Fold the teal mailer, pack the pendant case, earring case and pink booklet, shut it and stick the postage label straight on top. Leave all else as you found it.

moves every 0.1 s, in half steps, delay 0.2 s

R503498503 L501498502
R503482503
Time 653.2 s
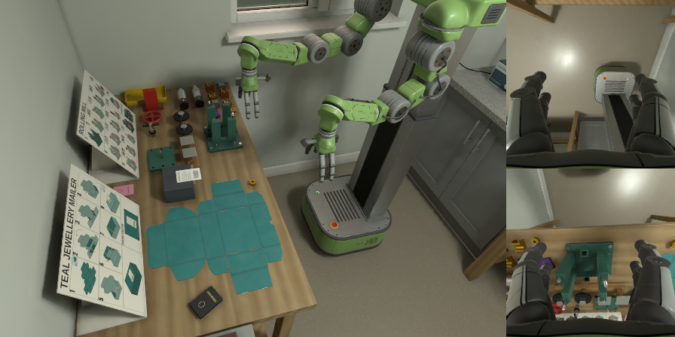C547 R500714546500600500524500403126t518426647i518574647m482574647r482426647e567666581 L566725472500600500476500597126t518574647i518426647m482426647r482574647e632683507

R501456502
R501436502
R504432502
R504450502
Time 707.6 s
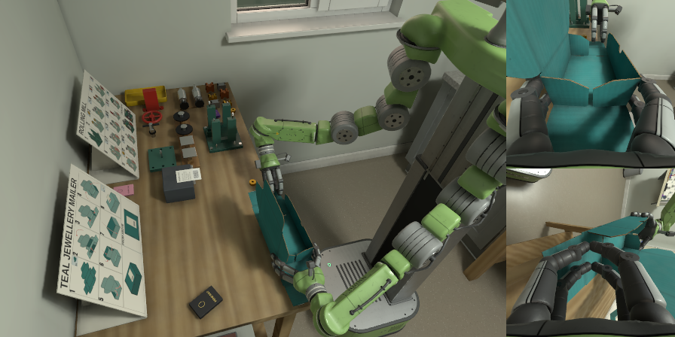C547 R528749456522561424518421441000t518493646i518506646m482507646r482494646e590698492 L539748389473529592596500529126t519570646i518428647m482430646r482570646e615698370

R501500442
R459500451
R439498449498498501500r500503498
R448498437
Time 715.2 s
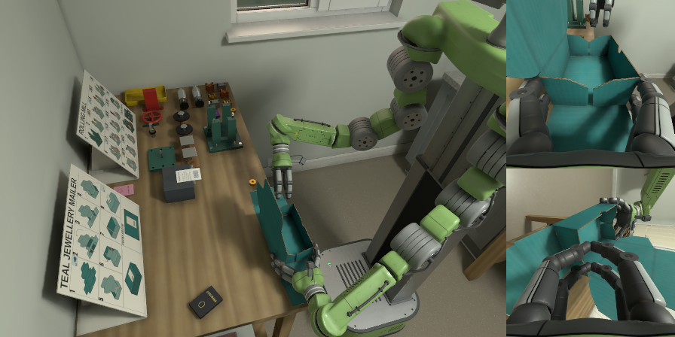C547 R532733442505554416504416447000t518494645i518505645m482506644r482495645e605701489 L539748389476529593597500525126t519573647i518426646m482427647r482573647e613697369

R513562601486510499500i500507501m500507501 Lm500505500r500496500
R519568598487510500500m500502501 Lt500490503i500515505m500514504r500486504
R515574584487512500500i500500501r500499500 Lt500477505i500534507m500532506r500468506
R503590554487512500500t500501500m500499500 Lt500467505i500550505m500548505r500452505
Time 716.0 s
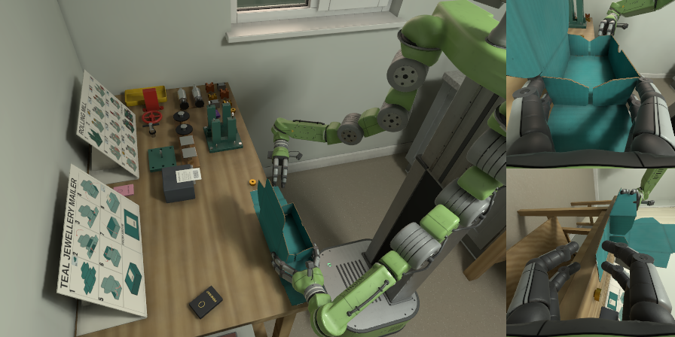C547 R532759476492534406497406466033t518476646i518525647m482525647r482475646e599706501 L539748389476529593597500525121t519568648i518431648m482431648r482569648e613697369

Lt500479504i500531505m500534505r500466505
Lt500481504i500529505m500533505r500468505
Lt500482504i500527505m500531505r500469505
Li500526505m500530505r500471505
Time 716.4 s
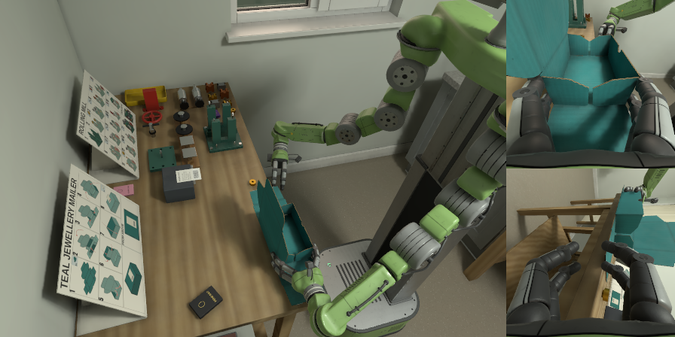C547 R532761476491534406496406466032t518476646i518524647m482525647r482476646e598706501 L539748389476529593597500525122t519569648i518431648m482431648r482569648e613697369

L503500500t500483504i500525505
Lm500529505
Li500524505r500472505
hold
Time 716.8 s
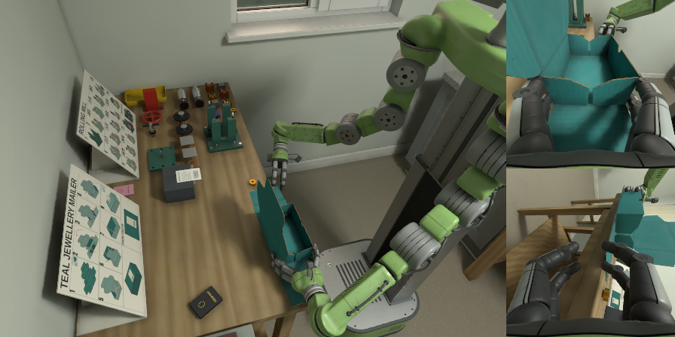C547 R532761476491535407496406466032t518476646i518524647m482525647r482476646e598706501 L539748389476529593597500525122t519569648i518431648m482431648r482569648e613697369

R503500500
R502518496498500501500
R503538487500502503500
R504528476
R510502468500500500500
R508466475500494500500
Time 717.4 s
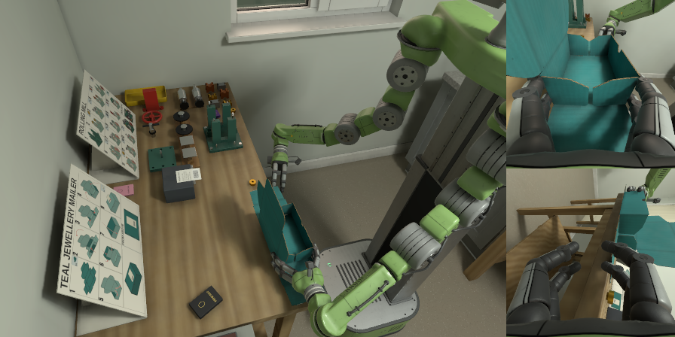C547 R532766474490534406497406466032t518476646i518524647m482525647r482476646e598708501 L539748389476529593597500525122t519569648i518431648m482431648r482569648e613697369

R504440486503486500500
R501430486507476505500m500503501
R500432484509470511500m500503501
R499436480510466515500
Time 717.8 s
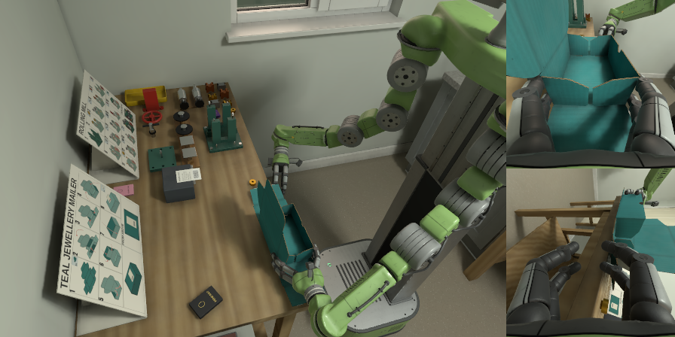C547 R533760470494534406499406466032t518476646i518524647m482522646r482476646e600707499 L539748388476529593597500525122t519569648i518431648m482431648r482569648e613697368

R499442477510468518500m500502501
R497450474509470521500
R494458471511470522500 Li500523505
R484462459512478521500
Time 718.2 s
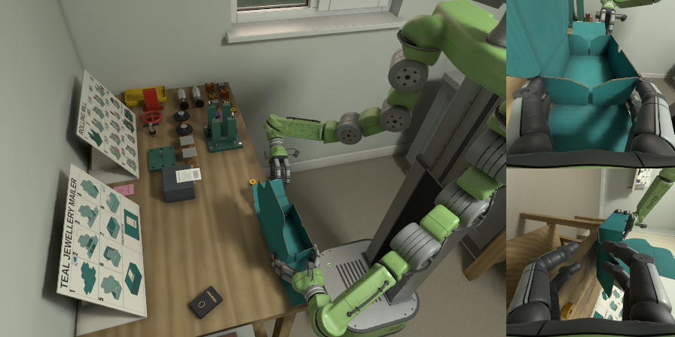C547 R533746466512543410519410460032t518476646i518524647m482525647r482476646e596701497 L539748388476529593597500525122t519569648i518431648m482431648r482569648e613697369

R473462445514488517500
R461468431516500513500
R455476423516508513500t500501500i500498499m500497499r500501500
R470482423513514513500i500497499m500496499r500502500
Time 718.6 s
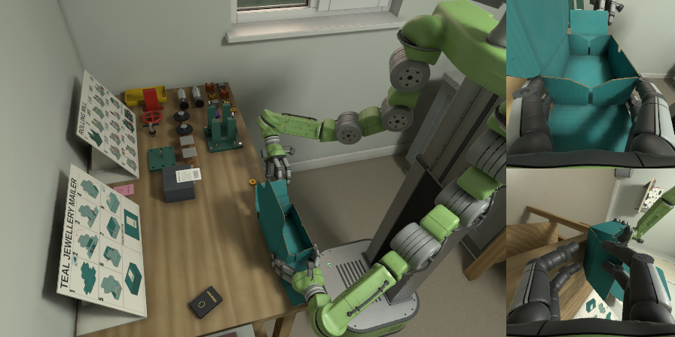C547 R528739456517553417536418455032t518476646i518524647m482526647r482476646e593700493 L539748389476529593597500525122t519569648i518431648m482431648r482569648e613697369

R490484428512516511500t500507498i500488497m500489497r500511497
R506486441517514514500t500514495i500480493m500484494r500520493 L502500506
R512484461522512521500t500516495i500478492m500484494r500522492
R518484475526512525500t500496502i500508503m500513504r500493503
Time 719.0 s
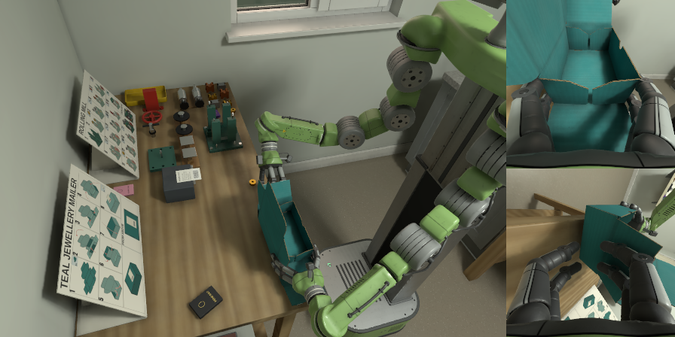C547 R522736443507561421538425445026t518478646i518520646m482515645r482479646e595701489 L539748388475528593597500526123t518569648i518429647m482430648r482569648e613697368

R519486479527512527500m500521507 Lm500532505r500474505
R517492480527514527500m500523507 Lt500481504i500526506m500533505r500478504
R517500480526514525500i500512503m500516503 Li500526505m500529504r500489502
R519508479526516525500i500512503m500514501 Lt500482504i500529506m500525504r500481502
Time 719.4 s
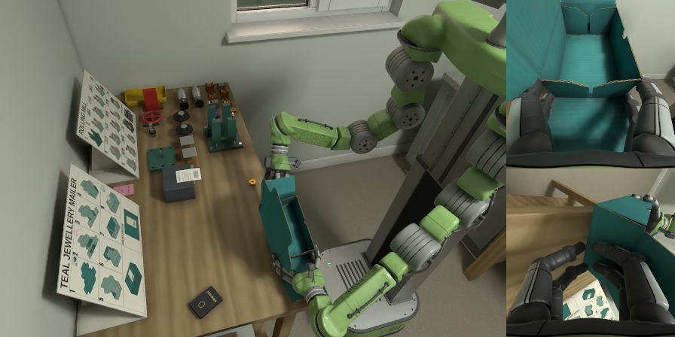C547 R524732437487575435544445429016t518481646i518513644m482517646r482482646e608704486 L539748388476528593597500525123t519570648i518430648m482435649r482558651e613697368

R519512476529516525500i500512503m500513501 Lt500484504i500528506m500519503r500484502
R521516475529518525500i500514504 Lt501485504i500525505m500517502r500486501
R524520475527520527500t500501500i500512504m500507501r500501500 Lt501486504i500523505m500514502r500489501
R522526477530520527500i500513504m500504500 Lt501487504i500520505m500512502r500492501
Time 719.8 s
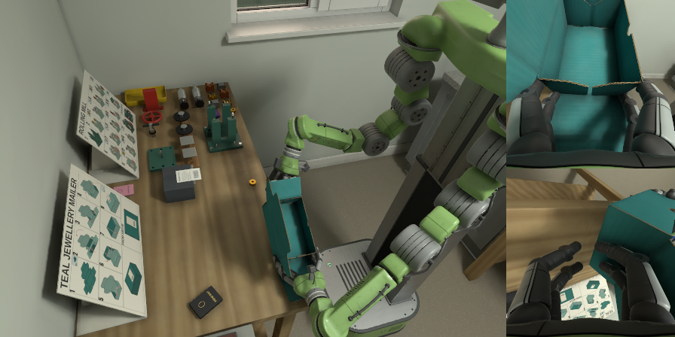C547 R526731436468580450544465417017t518479646i518513644m482521647r482479647e618706486 L540749386476527593597500525124t517570647i518430647m482439651r482557652e612697367

R522532477530522527500i500517505m500504500 Lt501488503i500518505m500509501r500494501
R523538478530524527500i500522506m500508500 Lt501490503i500516505m500506501r500496501
R525542477529524525500i500530507m500513502 Lt501491503i500513504m500504501r500498501
R500500500499500498500t500502500i500531506m500512502r500502500 L500500500500500500500t501492503i500513504m500503501r500499501
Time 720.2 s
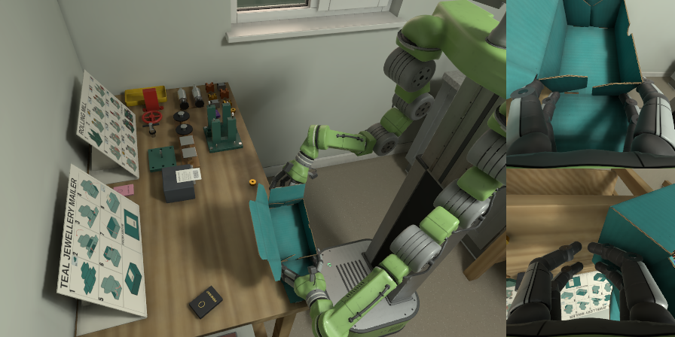C547 R528731435451580465537483409006t518480646i518502642m482513645r482480647e624707488 L541749385477529593597501523125t517571647i518430647m482440651r482558651e612697366

R495498494492494491500i500533504m500511502
Ri500530503 Li500512504
Rm500497500 Lm500504501
Rm500495500 L502498512502496499500
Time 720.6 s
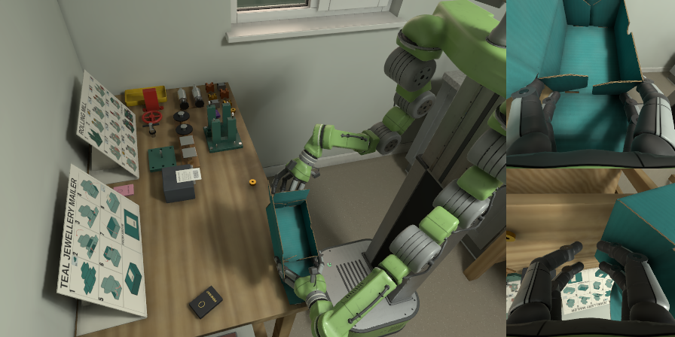C547 R528730436449579465537483409020t518481646i518517647m482523647r482481647e626707489 L541749384479530593598503521126t518571647i518430647m482440651r482558651e610696365

R506508495503504503500i500525502m500494499
Lt500490503i500515504m500505501r500497501
Rt500499500i500526502m500499500r500499500
R504508499t500498500i500528502m500501500 Lm500506501r500496501
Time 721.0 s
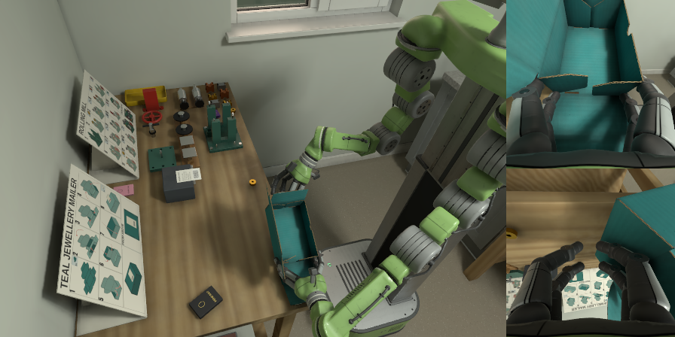C547 R528730436447578468536487408018t518482646i518516646m482519647r482482647e626707489 L541749384478530593598502522126t518572647i518429648m482440651r482559651e611696366

R505508509t500499500 Li500515504
R504510520496502495500t500494500i500533501m500506500r500494500 L499498511499498498500
R503510532488498489500i500531500 L497496513496498498500
R502508540483496483500t500496500 L496496511492496496500i500514504m500504501r500496501
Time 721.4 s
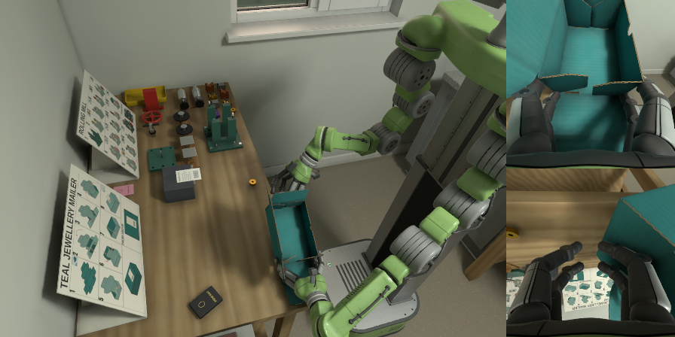C547 R528730437447578468536487408024t518481646i518521646m482519647r482481647e627707489 L541749384479530593598502522125t518572647i518430648m482441651r482559651e611696366

R501506548478494479500i500517499 L495494509485496494500
R505510550475492476500i500507500 L498494510481496493500
R511516548472492476500i500487501 L498494510479496494500
R514520543472492476500i500479500 L498494510479498494500
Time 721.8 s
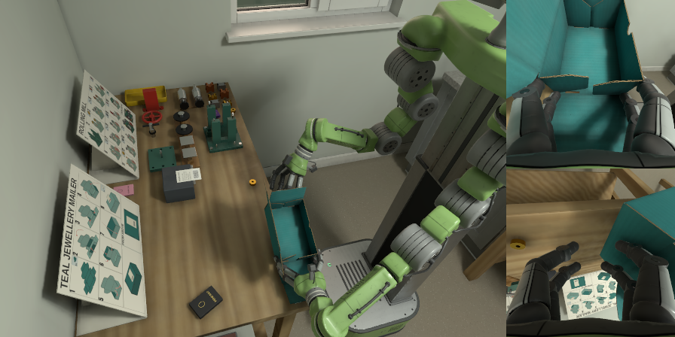C547 R528732444457579458537473411056t518476646i518547647m482524647r482475647e627706488 L541749385479536591598501522125t518571647i518431648m482441651r482559651e613696368

R518524540474492475500i500479500 L499494508478500492500
R519526539475492476500 L499494508478500492500
R522528539475492476500i500493499 L499496508479500494500
R521528537475490476500 L499496508482500494500
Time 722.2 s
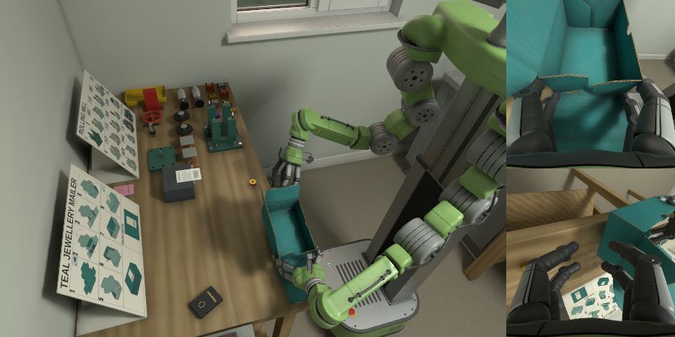C547 R531735453473575440535450421040t518476646i518531647m482525647r482475647e623705487 L540748387481551584597499523125t518571647i518430648m482441651r482559651e616697373

R521528537474490475500 L499496506486500496500
R515528534472490476500 L500496503490500498500
R506528529474492478500
R498526525475492476500
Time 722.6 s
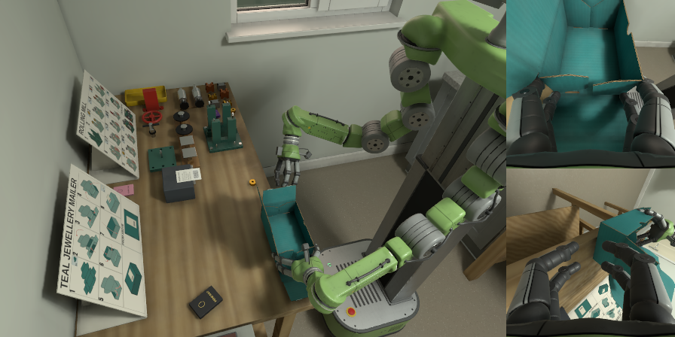C547 R536741460490566425530430435033t518476646i518525646m482525647r482475647e617705489 L540748388483563576597498524125t518571647i518430648m482441651r482559651e618696376

R496526524475490476500
R497520518482492481500
hold
R501500502499500498500
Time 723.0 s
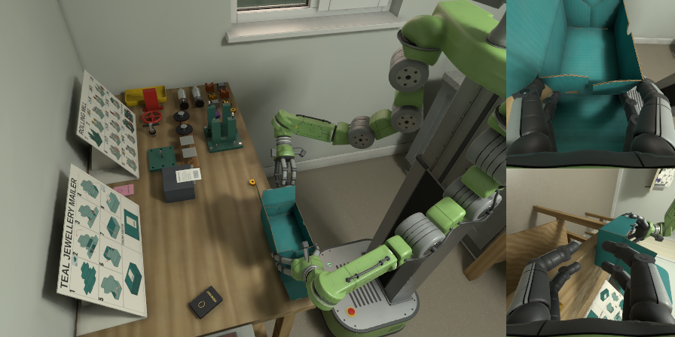C547 R536747465505550413520415452033t518476646i518525646m482525647r482475647e605703494 L540748388483564575597498524125t518571647i518430648m482441651r482559651e618696376

Li501514504m501504501r501497500
hold
hold
R478482477506498508500
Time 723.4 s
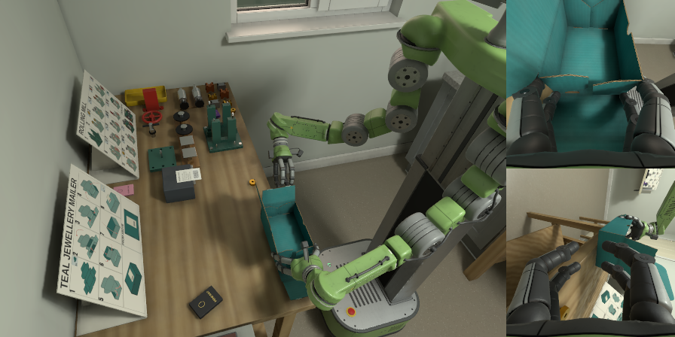C547 R536748466509546412517412456033t518476646i518525646m482525647r482475647e602703495 L540748388483564575597498524125t518571647i518430648m482441651r482559651e618696376

R455464455511494517500
R443454443512492521500 Li501513504m501503500r501498501
R447456442514494520500
R466460440514498517500
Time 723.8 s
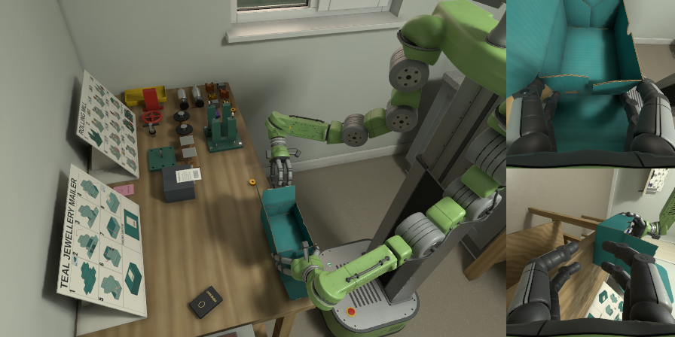C547 R532744462508550414523415453033t518476646i518525646m482525647r482475647e600702494 L539748388483564575597498524125t518571647i518430648m482441651r482559651e618696376

R487466438516500513500
R506476441515502508500
R515482446515504508500t500502500i500498500m500497500r500503500
R517486458519508513500i500497499m500496499r500504499
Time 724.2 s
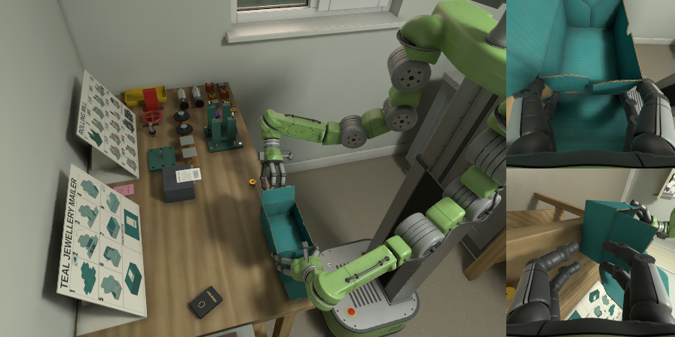C547 R523737449504560420534424445033t518476646i518525646m482525647r482475647e598701491 L539748388483564575597498524125t518571647i518430648m482441651r482559651e618696376

R516486469524510519500t500510497i500486496m500485495r500515495
R516488476525510524500t500517494i500476491m500476490r500525490
R518488478526512525500t500517493i500477491m500477490r500524490
R516494482526514525500t500493503i500510504m500510504r500490504 Lt499491503i501514504m501504501r501498500
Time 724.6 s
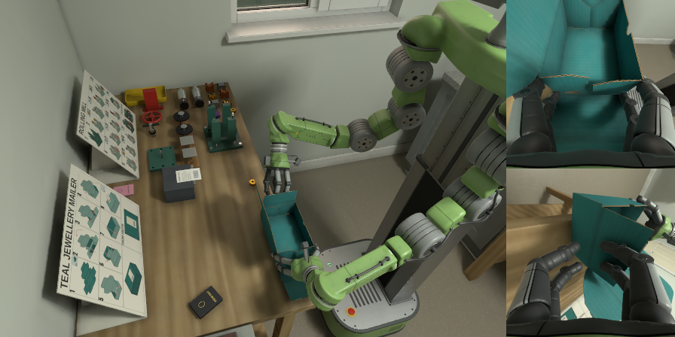C547 R526734440492572431538439431018t518482645i518516644m482516644r482484644e608703486 L540748388483564575597498523125t518571647i518430648m482441651r482559651e618696376

R516498484523514525500i500521508
R516502484523514525500i500524509 Li501514504m501504501r501498500
R514502486522514523500i500519505
R511502491516508516500i500516504 Lt500490503i501515504m501505501r501497501
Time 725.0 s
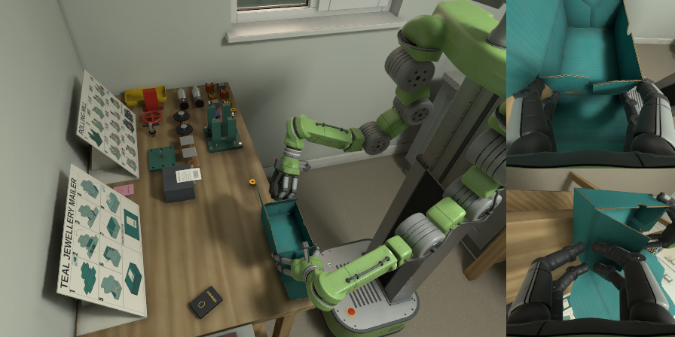C547 R528733436472580447540460418018t518480646i518514644m482517645r482483645e619705486 L540748388483564575597498523125t517572647i518430648m482441651r482559651e618696376

Ri500511502
Ri500506501
Ri500502500
Ri500499500 Lt500489503i501515504m501505501r501496500
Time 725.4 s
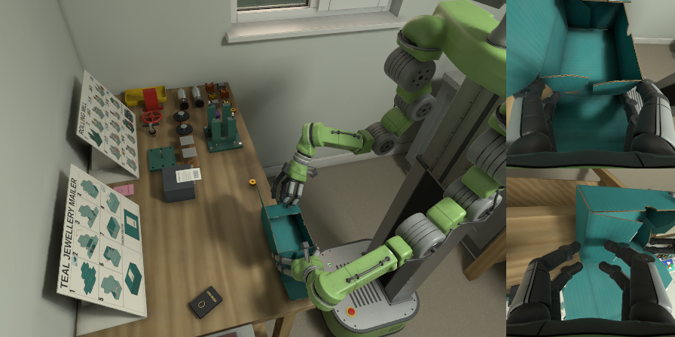C547 R530733435462582456539471413035t518478647i518530649m482521646r482479646e622705487 L540748388483564575597498523125t517572647i518431648m482441651r482559651e618696376

Ri500497499 Li501515504m501506501r501496500
R504502499504504505500i500495499
R510506497513512513500i500494499
R513508494521516519500t500502500i500492499m500499500r500501500 Lt500491503i501514504m501505501r501497501
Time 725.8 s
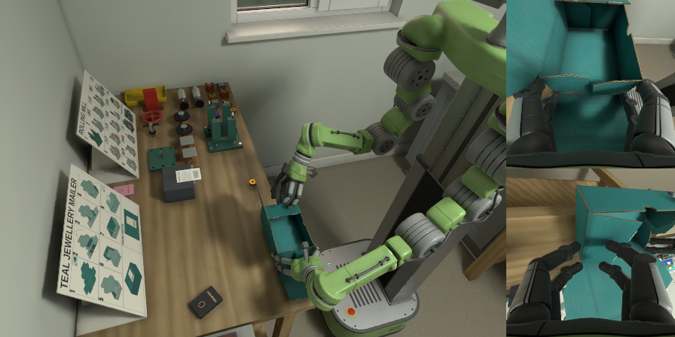C547 R529733435463582456539471413035t518478647i518530648m482521646r482479646e622705487 L540748388483564575597498523125t517571647i518430648m482441651r482559651e618696376

R515510493523518522500t500501500i500496499 Li501513504m501504501r501498501
R513512494522518523500t500505498i500491497m500494498r500507498 Li501512504m501503501r501499501
R515516496521518522500t500509497i500486495m500488496r500512496 Li501513503m501503500r501499500
R512514498517514517500t500509497i500486496m500488496r500513496 Lt501489503i501516504m501505501r501497500
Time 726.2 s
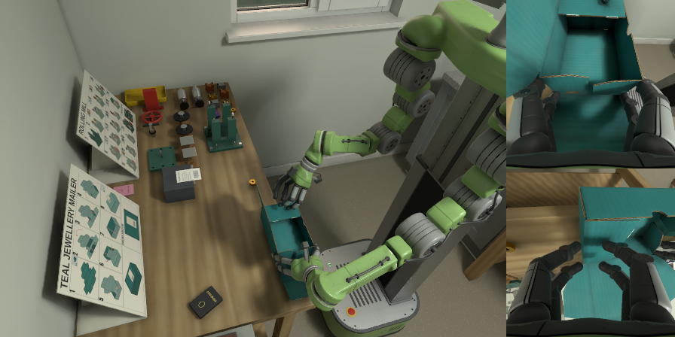C547 R531735434449581471533486406029t518480647i518525647m482520646r482479646e627706490 L540748388483564575597498524125t517572647i518430648m482441651r482559651e618696376

R508510501t500497501i500499501m500504502r500495502 Lt501488504i501518504m501507501r501495501
R504508502503502503500 Li501516504m501507501r501495501
R504506502t501496501 Li501515504m501506501r501496501
Rt500498501i500504502r500496501 Lt500486504i501518505m501509502r501492502
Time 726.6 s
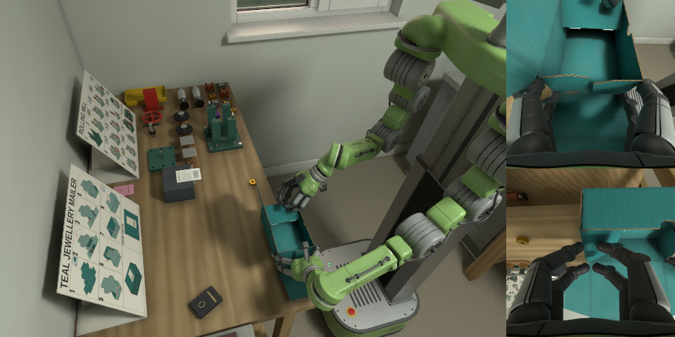C547 R532736434438577485524500403018t518483645i518517645m482511643r482490643e628707492 L540748388483564575597498523125t517572647i518430648m482441651r482559651e618696376

Rt500500501i500503502 Lt500484504i501520505m501511502r501490502
Rt500501500 Li501522505m501512502r501489501
Lt500483504i501524505m501514502r501488501
R503508503502500493500 Lt500484504i501524505m501515502r501488501
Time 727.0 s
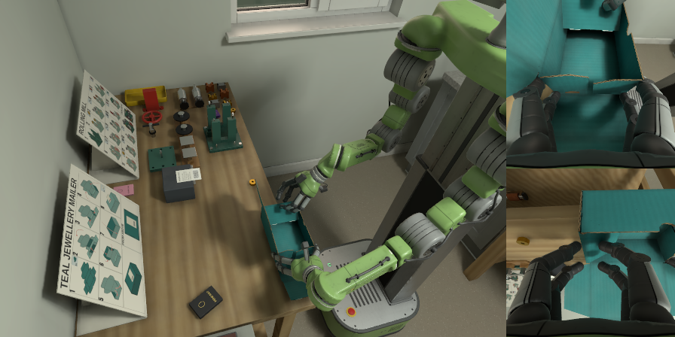C547 R533737434437576485524500403025t518479647i518521647m482519646r482480647e629707492 L540748388483564575597498523125t518571647i518430648m482441651r482559652e618696376

R505520503505500478500 Lt500485504i501522505m501514502r501489502
R507532502506500466500 Lt500486504i501520505m501512502r501491502
R506534501505500462500i500499499 Lt500487503i501519504m501510501r501493501
R507532502507500461500i500498499 Lt500488503i501518504m501509501
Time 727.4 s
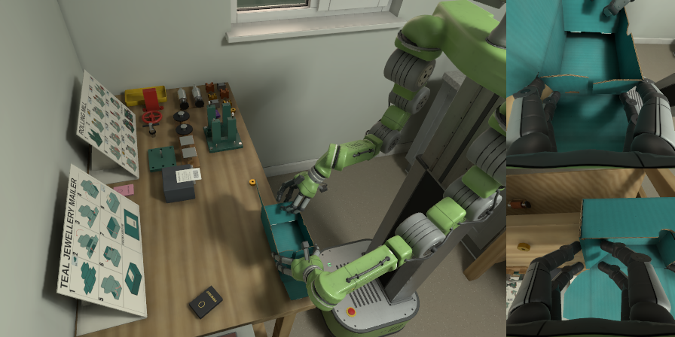C547 R534741434448584487524500403026t519480647i518523648m482519646r482480647e625706489 L540748388483564575597498523125t517571647i518431648m482441651r482559651e618696376

R507532502507498461500i500497499 Li501517504m501508501r501494500
R507526505506498469500m500495500 Lt500488504i501515504m501507501r501495501
R504514507504500483500 Lt500489504i501514504m501505501r501497501
R502506509 Lt500490504i501512504m501503501r501498501
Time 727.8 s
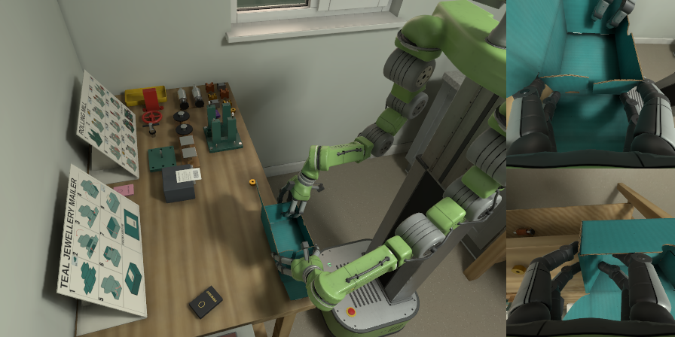C547 R535747434470595490524497403026t519480647i518522647m482519646r482480647e618705484 L540748388483564575597498523125t517572647i518431648m482441651r482559651e618696376

R502502509500500500500t500504499i500492498m500494498r500506498 Lt500490503i501512503r501499500
R500500510t500516494i500476490m500479490r500523491 Lt500485504i501518504m501509501r500492501
R500500510t500526488i500463480m500465480r500536481 Lt501481505i501524505m501515502r500486502
R499500508t500525486i500464478m500464477r500536478 Li501524505m501515502r500485502
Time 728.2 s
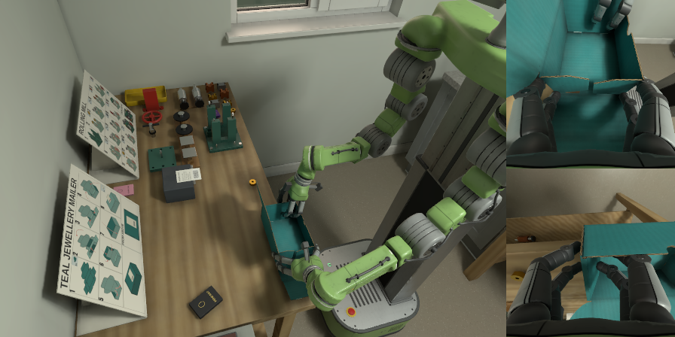C547 R535748435474596491524497403014t519485645i518515645m482512645r482485645e615704482 L540748388483564575597498523125t517573647i518431648m482441651r482558651e618696376

Rt500520488i500477487m500472481r500531480 Lt501482505i501522505m501514502r500486502
R503500503t500519489m500472482r500530481 Lm501513502r500487502
R504502502
R503504503
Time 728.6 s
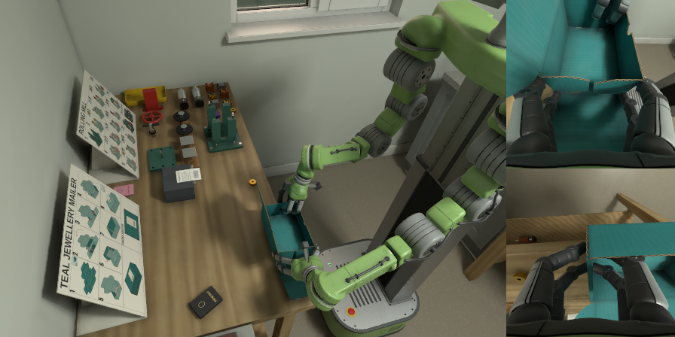C547 R535748436475596491523497403000t519490643i518507641m482507643r482491643e615704482 L540748388484564575597498523125t517572647i518432648m482441651r482558651e618696376

R501504502
hold
hold
Lt500491503i500512503m500508501r500493501
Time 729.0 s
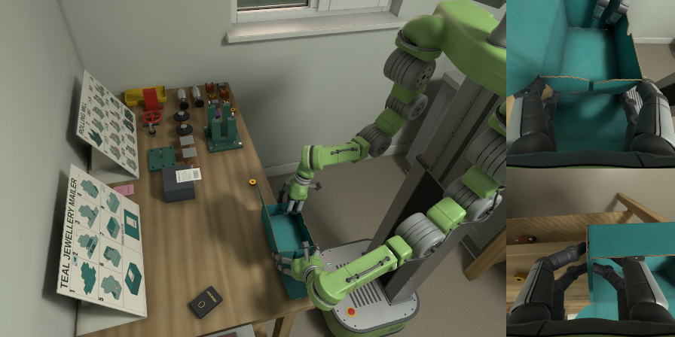C547 R535749436474596491523497403000t519491643i518507641m482507643r482491643e615704482 L540748388483564575597499523125t517572647i518431648m482441651r482558652e618696376

Ri500478488 Lt500499500i500501500m500501500r500499500
Lt500501500i500499500m500499500r500501500
Lt500501500i500499500m500498500r500502500
Lt500501500i500498499m500497499r500503499
Lt500501500i500498499m500496499r500503499
Rr500530480 Lt500501500i500498499m500498500
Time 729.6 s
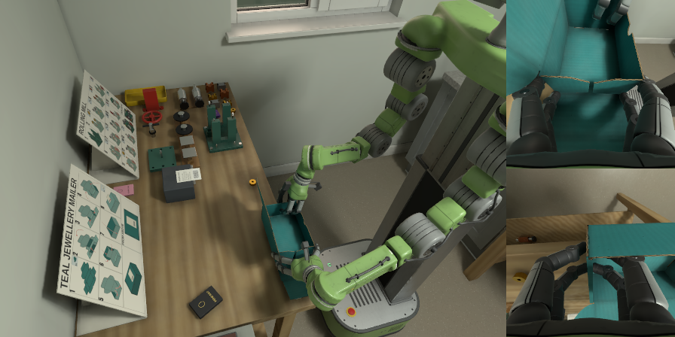C547 R535749436474596491523497403000t519491643i518507641m482507643r482491643e615704482 L540748388483564575597498523126t517575646i518429648m482440651r482559651e618696376

Lt500501500i500498499m500499500
hold
Li500500499
Li500502501
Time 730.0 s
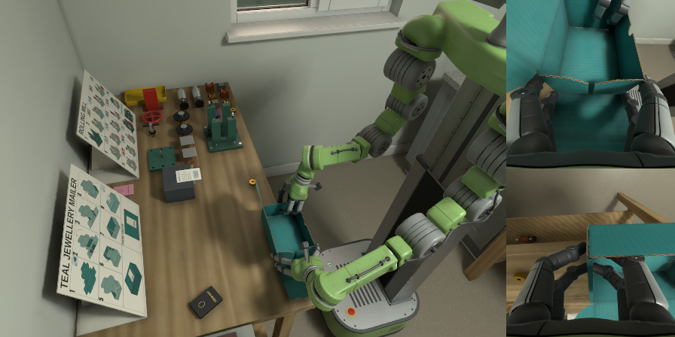C547 R535749436474596491524497403000t519491643i518507641m482507643r482491643e615704482 L540748388483564575597498524126t517578646i518426646m482437651r482562651e618696376

Rt500519489i500478489 Lt500499501
hold
Lt500498501
hold
R501504502 Li500502501
Lt501498500
Ri500479489r500531479
Li500503501
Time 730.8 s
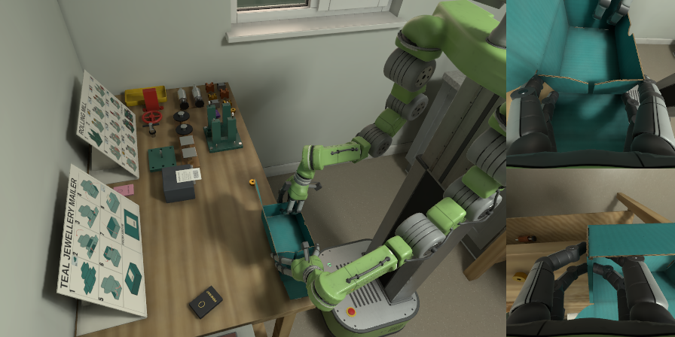C547 R535749436474596491524497403000t519491643i518507642m482507643r482491643e615704482 L540748388483564575597498523126t517577646i518427647m482438651r482562651e618696376

hold
hold
Lt500499501
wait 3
Li500503501
Lt499498501
Rt500519488i500480490
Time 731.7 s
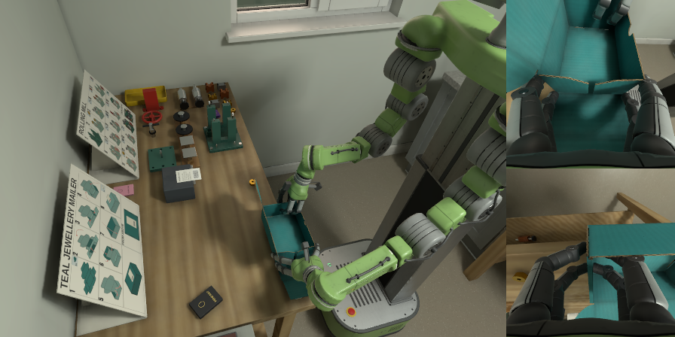C547 R535749436474596491524497403000t519491643i518507642m482507643r482491643e615704483 L540748388483564575597498523126t518577646i518428647m482438651r482562651e618696376

hold
hold
hold
hold
Lt501498501
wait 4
Ri500480491r500531478
Li500502501
Lt500497501
hold
hold
Li500503501
hold
Lt500499500
hold
Li500503501
hold
Li500503501
hold
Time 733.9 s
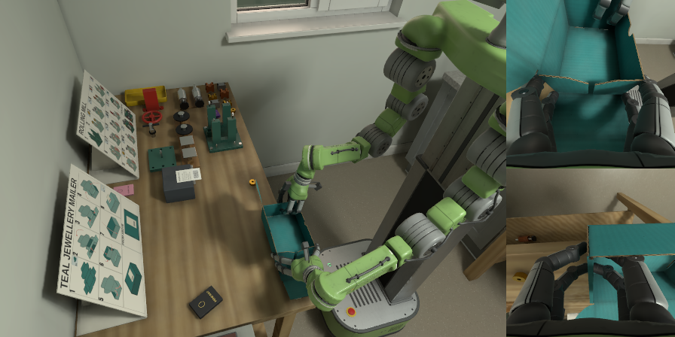C547 R535749436474596491524497403000t519491643i518507642m482507643r482491643e615704483 L540748388483564575597498524126t517576646i518428647m482438651r482562651e618696376

L504498492506500501500
L509496470517500504500
L518490459524500506500t501497501i500499500m500494496r500506496
L531482469522500508500t501498500i500497499
Ri500481491 L540476485519500507500t501499500r500504497
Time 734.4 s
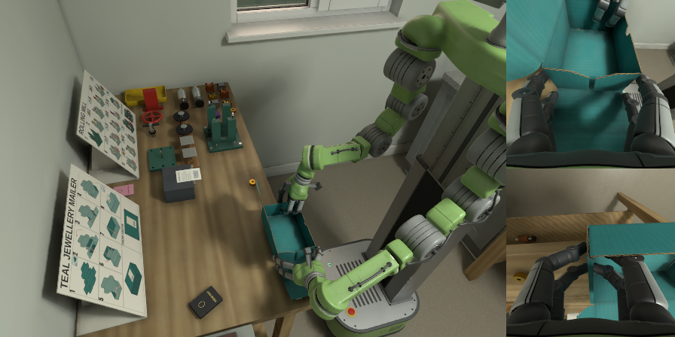C547 R535749436474596491524497403000t519491643i518507642m482507643r482491642e615704483 L541747383481556581597498524126t518575647i518430648m482437650r482563650e617695372

L543472493516500507500m500500498r500499498
L534468498510502510500m500503499r500497499
L518462506498504517500m500504500r500496500
L504458515491506523500m500505500r500495500
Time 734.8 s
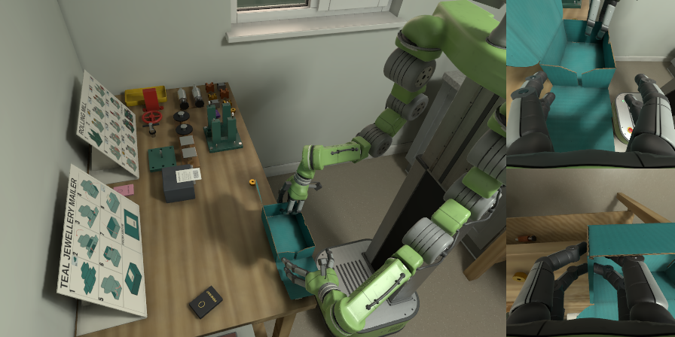C547 R535749436474596491524497403000t519491643i518507642m482507643r482491642e615704483 L548742381478546586597501524126t518574646i518427647m482434647r482565647e621695372

Rt500520488i500481492r500532477 L498458520490508526500m500505500r500495500
L495462519490508526500m500505500r500495500
L493472519489510525500m500505500r500495500
L491480518488512523500m500505500r500495500
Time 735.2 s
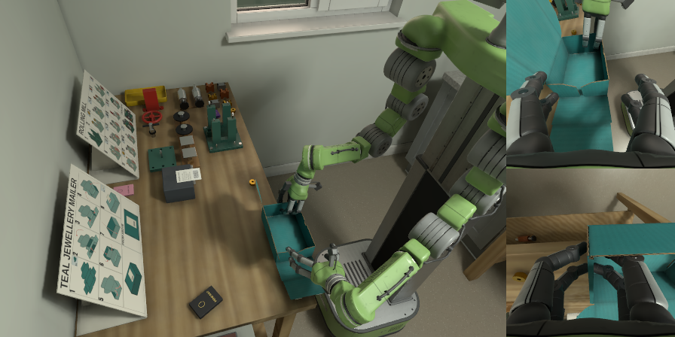C547 R535749437474596491524497403000t519491643i518507642m482507643r482491642e615704483 L549734383474547585596518519126t518574647i518427647m482440647r482559647e626695375

L490484519488512523500m500505500r500495500
L488486520488512523500m500505500r500495500
L489486522489512525500m500505500r500495500
L489486522489512525500m500505500r500495500
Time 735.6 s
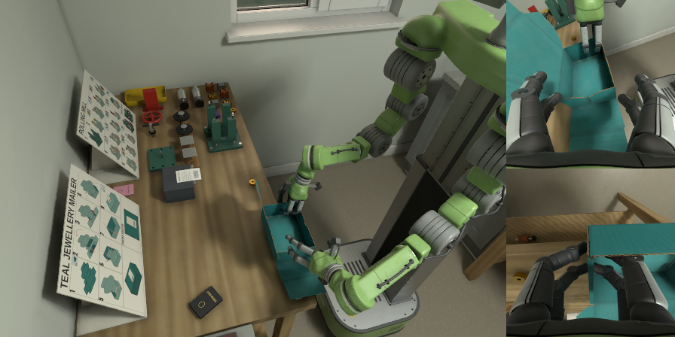C547 R535749437474596491524497403000t519491643i518507642m482507643r482491642e615704483 L547729387472550582592538508126t518574647i518427647m482446647r482553646e628696379

L491486520488512523500m500505500r500495500
L488486520488512523500m500505500r500495500
L488488520488514523500m500505500r500495500
L488490523489514522500m500505500r500495500
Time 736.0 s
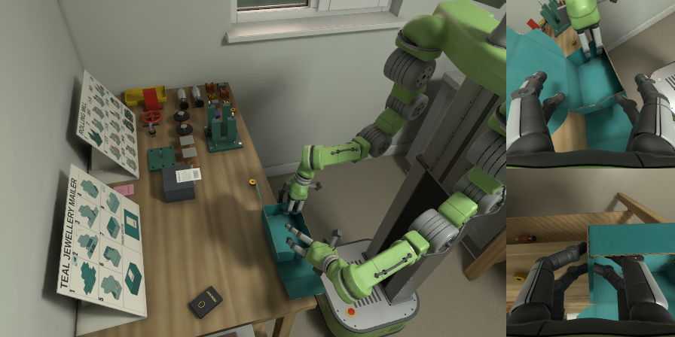C547 R535749437474596491524497403000t519491643i518507642m482507643r482491642e615704483 L544727391471552580585552497126t518574647i518427647m482451647r482548646e629696380

L486494527489514522500m500505500r500495500
L485498528489514522500m500505500r500495500
L483500530489516522500m500505500r500495500
L483502530489516522500m500505500r500495500
